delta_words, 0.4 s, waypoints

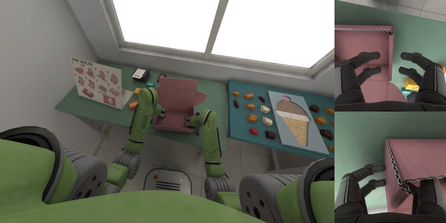R 169 744 367, -15 93 35, -99 -16 2, 14, tips 19 -16 129, 18 14 128, -18 9 129, -18 -16 128. L -74 667 385, 6 98 16, -99 4 12, 40, tips 19 28 131, 18 -28 131, -18 -27 130, -18 27 131. Base. Head 6 58. Camera 1560, 0 85 53, 100 0 0

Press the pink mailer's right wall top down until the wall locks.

R right 1 down 1 tipaway 0 close 1t500500500i500500500m500496497r500502500 L up 16 tipnear 1 open 1t500500500i500499500m500500500r500500500 B499500500
